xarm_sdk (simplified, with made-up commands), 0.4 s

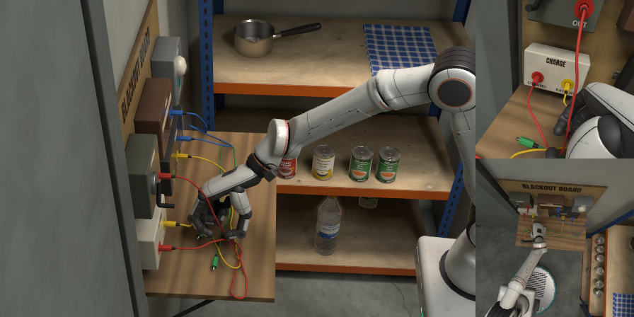R 669 3 36, 1 41 -91, 100 -2 0, 10, tips 25 44 155, 25 89 157, 9 62 106, -14 57 94, -31 56 85. Base. Camera 492 1005 1160, 10 -75 -65, -99 -14 1
arm.set_servo_cartesian([669.1, 3.0, 35.6, -179.7, -24.3, 88.6])
arm.set_gripper_position(64)
arm.move_thumb(24.5, 44.0, 154.8)
arm.move_index(24.8, 89.2, 156.7)
arm.move_middle(9.1, 61.8, 105.5)
arm.move_ring(-14.0, 57.0, 94.1)
arm.move_little(-30.5, 55.7, 84.8)
base.move(0.0, 0.0, 0.0)

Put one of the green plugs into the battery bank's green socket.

arm.set_servo_cartesian([674.0, -26.3, 27.4, -183.7, -24.2, 90.6])
arm.set_gripper_position(65)
arm.move_thumb(24.2, 43.2, 155.0)
arm.move_index(24.9, 89.5, 156.9)
arm.move_middle(9.1, 62.0, 105.8)
arm.move_ring(-14.1, 57.3, 93.8)
arm.move_little(-30.3, 55.8, 84.9)
